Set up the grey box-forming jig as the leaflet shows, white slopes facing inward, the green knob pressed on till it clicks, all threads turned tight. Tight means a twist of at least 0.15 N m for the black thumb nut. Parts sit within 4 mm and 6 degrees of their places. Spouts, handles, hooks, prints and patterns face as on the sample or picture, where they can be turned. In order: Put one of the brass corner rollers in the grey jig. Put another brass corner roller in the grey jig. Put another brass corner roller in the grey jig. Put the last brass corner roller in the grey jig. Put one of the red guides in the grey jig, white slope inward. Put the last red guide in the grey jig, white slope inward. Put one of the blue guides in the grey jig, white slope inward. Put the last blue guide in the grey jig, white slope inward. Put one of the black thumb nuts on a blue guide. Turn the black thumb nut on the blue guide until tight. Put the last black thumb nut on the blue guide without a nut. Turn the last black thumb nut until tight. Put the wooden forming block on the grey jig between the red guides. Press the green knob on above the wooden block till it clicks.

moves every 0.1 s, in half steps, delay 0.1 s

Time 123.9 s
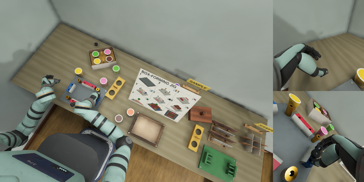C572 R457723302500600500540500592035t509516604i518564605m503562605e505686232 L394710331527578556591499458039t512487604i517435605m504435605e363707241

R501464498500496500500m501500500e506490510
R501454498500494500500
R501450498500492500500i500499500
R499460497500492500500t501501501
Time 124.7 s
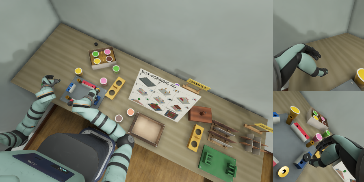C572 R457710302500600500532500595036t512515605i518564605m504564605e507683235 L395710331527578556591499458039t512487604i517435605m504435605e363707241

hold
hold
hold
R502498496
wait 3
B500500497
B500502490
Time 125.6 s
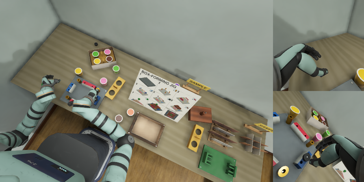C572 R458710302500600500533500595036t512515605i518564605m504564605e508683234 L395710331527578556591499457039t512487604i517435605m504435605e363707242

B500504478
B501506467
B501508456
B501510447
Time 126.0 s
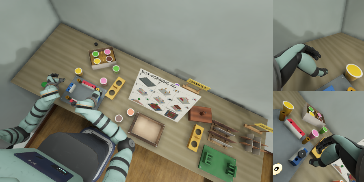C572 R465710299500600500542500591036t512515605i518564605m504564605e508683228 L406710334532578554586499449039t512487604i517435605m504435605e365707249

B502511439
B502513433
B502514428
B502514424
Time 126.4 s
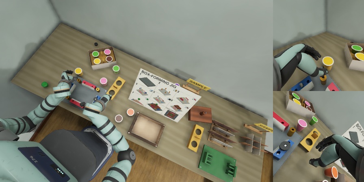C572 R480710293500600500559500581036t512515605i518564605m504564605e508683214 L429710339542578546574499433039t512487604i517435605m504435605e372707263

B503514422
B503514424
B502513426
B502512429
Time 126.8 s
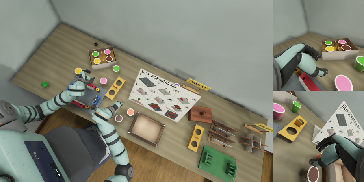C572 R496710282500600500576500565036t512515605i518564605m504564605e505683198 L457711339552578535556499417039t512487604i517435605m504435605e384707278

B502512435
B501511442
B501509451
B501507461
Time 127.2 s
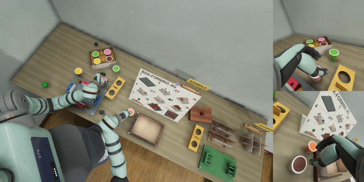C572 R506710270500600500587500550036t512515605i518564605m504564605e499683187 L477710334557578525540499409039t512487604i517435605m504435605e395707287

B501505471
B500503483
B500501494
hold
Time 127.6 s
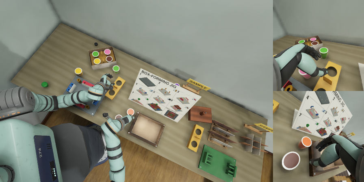C572 R509710266500600500589500545036t512515605i518564605m504564605e497683183 L484711331559578521535499406039t512487604i517435605m504435605e399707290

hold
hold
L498496499
L495490509499502502500
L490484520497506505500
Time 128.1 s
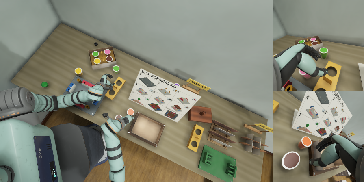C572 R508710266500600500589500545036t512515605i518564605m504564605e497683184 L484710331559578521535499406039t512487604i517435605m504435605e399707290

L482476540497510510500
L472472562498514512500e490486549
L464474578496518516500e481478567
L459478589495520518500e477472571
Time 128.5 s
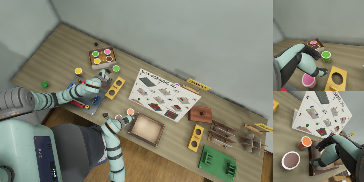C572 R508710266500600500589500545036t512515605i518564605m504564605e497683183 L479706342554583514526500404039t512487604i517435605m504435605e397704300

L459484592497520519500e472466571
L459490592497518519500e468460571
L459494592498518517500e465454567
L458496593500520518500e465452563
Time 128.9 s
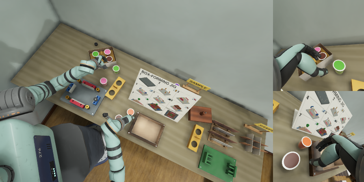C572 R508710267500600500589500545036t512515605i518564605m504564605e497683183 L470704363542590504512499401039t512487604i517435605m504435605e390695315

L458500591502520519500e471450557
L458504591502518519500
L459508592502518519500
L460512590502520519500
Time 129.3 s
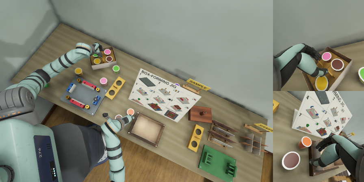C572 R508710266500600500589500545036t512515605i518564605m504564605e497683183 L461706384529596498497499400039t512487604i517435605m504435605e385684327

L461516588503520520500
L462524586504518518500
L462534582504518518500
L465542576506520519500
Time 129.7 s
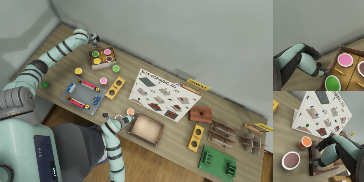C572 R508710266500600500589500545036t512515605i518564605m504564605e497683183 L453711404515599496482499402039t512487604i517435605m504435605e386676334

L471550564506518519500
L478552547505516516500
L485542528505512512500
L492528512505506507500
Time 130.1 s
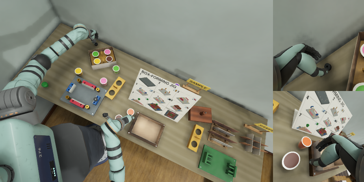C572 R508710267500600500589500545036t512515605i518564605m504564605e497683183 L447722418502600498469499405039t512487604i517435605m504435605e393673338

L497512501
L499502497
hold
hold
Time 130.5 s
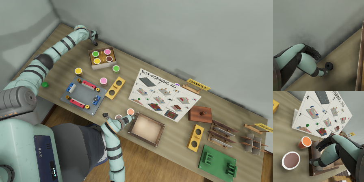C572 R508710266500600500589500545036t512515605i518564605m504564605e497683183 L446725419500600500467500405039t512487604i517435605m504435605e394673338

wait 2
L500496496
L500494496
L500494496
hold
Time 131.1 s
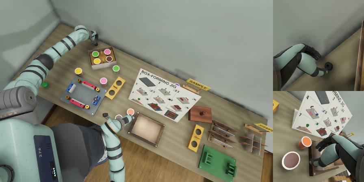C572 R508710266500600500589500545036t512515605i518564605m504564605e497683183 L446725419500600500468500405039t512487604i517435605m504435605e394673338

hold
L499508497500502500500
L499522497
L499534497
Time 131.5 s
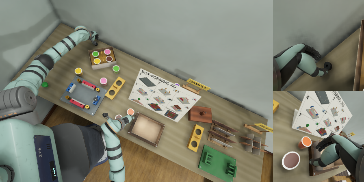C572 R508710266500600500589500545036t512515605i518564605m504564605e497683183 L446728419500600500467500406039t512487604i517435605m504435605e395674337

L500538496
L498532495
L497520496
L499506497
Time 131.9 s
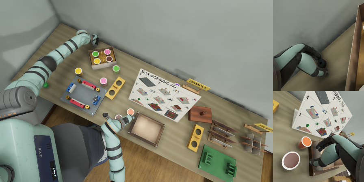C572 R508710266500600500589500545036t512515605i518564605m504564605e497683183 L446735418500600500467500406039t512487604i517435605m504435605e398676336

hold
L499496497
hold
Lt500496500i500503500m500503500
Lt500494500i500505500m500505500
Lm500505500
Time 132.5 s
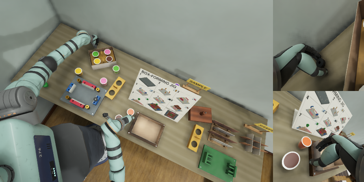C572 R508710266500600500589500545036t512515605i518564605m504564605e497683183 L446736419500600500467500406034t512484605i517438605m504437605e398676336

Lt500495500i500505500m500505500
Lt500496500i500505500m500505500
Lt500496500i500505500m500505500
Lt500496500i500505500m500505500
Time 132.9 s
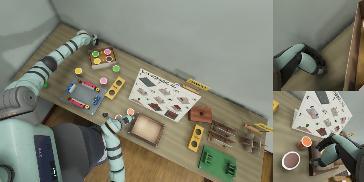C572 R508710266500600500589500545036t512515605i518564605m504564605e497683183 L446736419500600500467500406023t513479605i517443605m504443605e398676336

Lt500501500m500505500
Lt500496499m500501499
Lt501488497i500505498m500502499
Lt502481495i500508497m500503498
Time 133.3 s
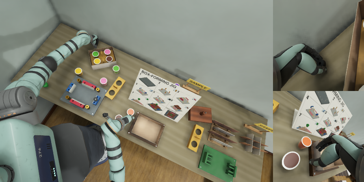C572 R508710266500600500589500545036t512515605i518564605m504564605e497683183 L446736419500600500467500406021t513479605i517446606m504445605e398676336

Li500509497m500504498
L499494497i500511497m500506498
L499488497
L500480496
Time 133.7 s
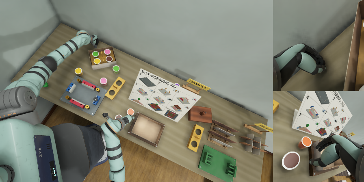C572 R508710266500600500589500545036t512515605i518564605m504564605e497683183 L446735419500600500467500406019t513477604i518446605m503444605e398676336

L500460491500496500500
L498440486500494500500
L500424470500490500500
L503414454500488500500
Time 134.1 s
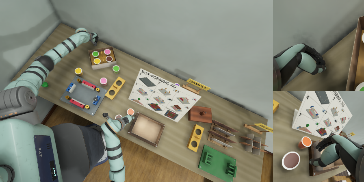C572 R508710267500600500589500545036t512515605i518564605m504564605e497683183 L447724415500600500471500404019t513477604i518446605m503445605e391675336

L506418436500486500500
L508430419499486502500
L510448406497486501500
L510464402498486499500
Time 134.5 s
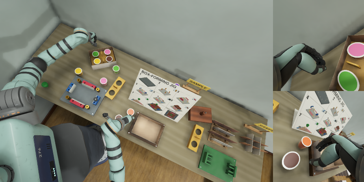C572 R508710266500600500589500545036t512515605i518564605m504564605e497683183 L448709399500600500482500402019t513477604i518446605m503445605e383677333

L509484404498486499500
L509498412497488501500
L508506437499490502500
L505508460
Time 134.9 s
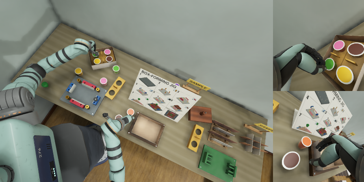C572 R508710266500600500589500545036t512515605i518564605m504564605e497683183 L450708381500600501491501400019t513477604i518446605m503445605e382683327

L502506479
hold
hold
L499496497498498499500
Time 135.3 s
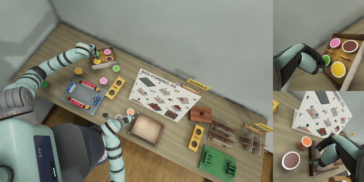C572 R508710267500600500589500545036t512515605i518564605m504564605e497683183 L450709379500600500491500400019t513477604i518446605m503445605e382684326

hold
L499496497500500500500
hold
B502496506
B506490516
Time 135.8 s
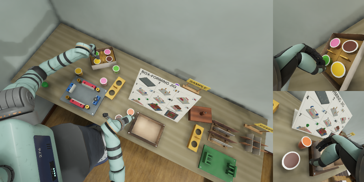C572 R508710267500600500589500545036t512515605i518564605m504564605e498683183 L450709379500600500492500400019t513477604i518446605m503445605e382685325

B510482528
B514476539
B518470549
B522464558
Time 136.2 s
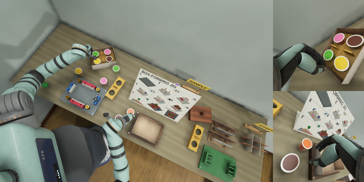C572 R511710269500600500585500553036t512515605i518564605m504564605e510683185 L442709375500600500502500400019t513477604i518446605m503445605e379685314

B525460565
B527458570
B528455574
B529454576
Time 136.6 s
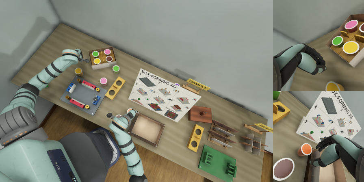C572 R515710275500600500572500569036t512515605i518564605m504564605e532683194 L426709365500600500522500402019t513477604i518446605m503445605e377685291

B529454576
B529455575
B528457571
B525460566
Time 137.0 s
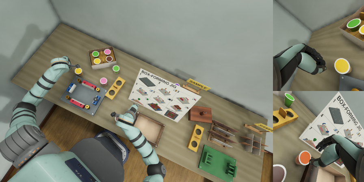C572 R518710283500600500554500584036t512515605i518564605m504564605e553683208 L410709350500600500544500410019t513477604i518446605m503445605e380684267

B522464559
B519469550
B515475541
B511481531
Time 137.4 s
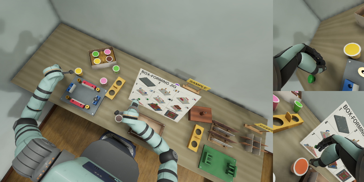C572 R519710289500600500539500592036t512515605i518564605m504564605e565683220 L402709337500600500559500419019t513477604i518446605m503445605e385684251

B507488519
hold
hold
hold
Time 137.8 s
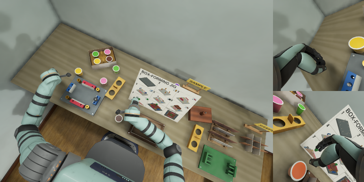C572 R519710291500600500534500594036t512515605i518564605m504564605e568683223 L400709333500600500563500422019t513477604i518446605m503445605e386684248

hold
hold
hold
L509500491500498500500
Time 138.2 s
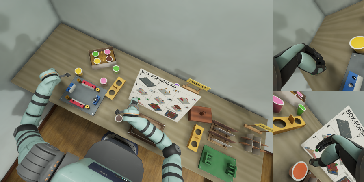C572 R519710291500600500534500594036t512515605i518564605m504564605e568683223 L399709333500600500562500422019t513477604i518446605m503445605e386685248

L516506486500494500500
L528514476500488500500
L542520467500482500500
L551524463500480500500
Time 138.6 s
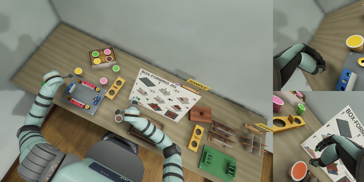C572 R519710291500600500534500594036t512515605i518564605m504564605e568683223 L404712330501600500568499426019t513477604i518446605m503445605e391690246

L550522465502482501500
L537516472499486502500
L521510482499492502500
L509504491500496500500
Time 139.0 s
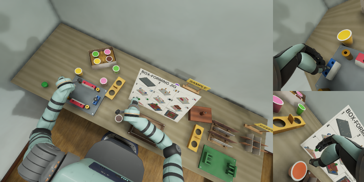C572 R519710291500600500534500594036t512515605i518564605m504564605e568683223 L413717323500600500576500435019t513477604i518446605m503445605e400696243

L502498496
hold
hold
hold
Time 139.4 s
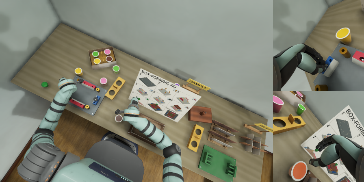C572 R519710291500600500534500594036t512515605i518564605m504564605e568683223 L414718323500600500577500436019t513477604i518446605m503445605e400696243

hold
hold
L499496497i498511496m501507497
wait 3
L499502497502500496500i500510497m500505498
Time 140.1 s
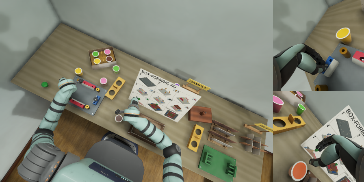C572 R519710291500600500534500594036t512515605i518564605m504564605e568683223 L413718323500600500577500436019t513477604i517446605m504445605e400696243

L498506499503500495500
L498506499e486492497
L499506497
L501508498
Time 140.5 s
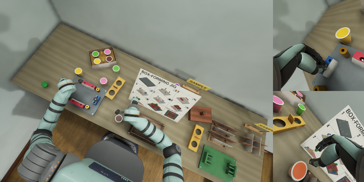C572 R519710291500600500534500594036t512515605i518564605m504564605e568683223 L413719323502600501577499436019t513477604i517446605m504445605e398695242

L501508498
L502508496
L502508496
L501508498
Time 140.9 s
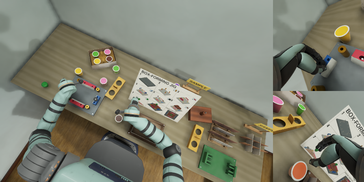C572 R519710291500600500534500594036t512515605i518564605m504564605e568683223 L413722323502600501577499436019t513477604i517446605m504445605e398695242

L499508497
L500506496
L501496498
hold
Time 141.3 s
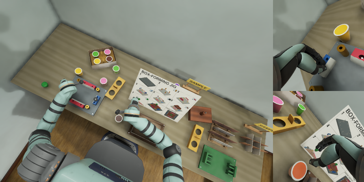C572 R519710291500600500534500594036t512515605i518564605m504564605e568683223 L413723323502600501577499436019t513477604i517446605m504445605e397695242

hold
hold
hold
hold
L500498496500508500500t500484495
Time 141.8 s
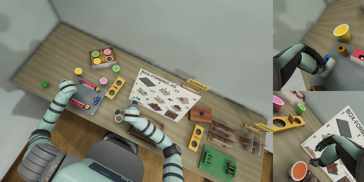C572 R519710291500600500534500594036t512515605i518564605m504564605e568683223 L413723323502600501577499436019t513477604i517446605m504445605e398695242

L500498496502540501500
L502498496502572501500
L500498496502588501500
L500498496503592499500
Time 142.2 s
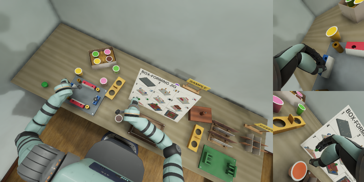C572 R519710291500600500534500594036t512515605i518564605m504564605e568683223 L413723323502600501541500409019t513477604i517446605m504445605e382683238

L502498496503594499500
L502498496502594501500
L503498495502594501500
L503498495503592499500
